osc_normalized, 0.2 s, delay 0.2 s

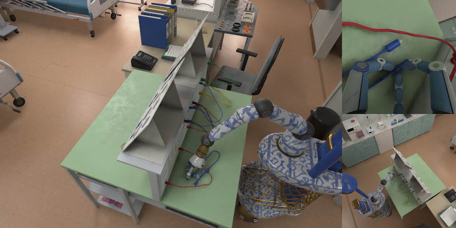R 591 365 8, 18 52 -83, 95 13 28, 22, tips 0 -19 132, 16 10 133, -16 9 132. Base. Camera 518 918 1185, 22 -62 -75, -94 -33 0

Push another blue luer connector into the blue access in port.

[0.000, 0.000, 0.000, 0.000, 0.000, 0.000, 0.82, 0.000, 0.000, 0.000, 0.000, 0.000, 0.000, 0.000, 0.000, 0.000, 0.000, 0.000, 0.000]
